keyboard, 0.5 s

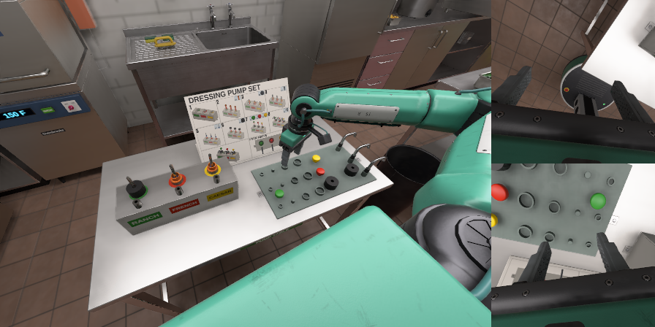R 156 483 461, 0 100 1, -70 1 -72, 63. L -529 371 94, 0 100 0, 74 0 67, 110. Base. Head -27 48. Camera 647, 0 75 66, 100 0 0

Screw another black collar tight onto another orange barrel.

R> d117 f22 w26 q19
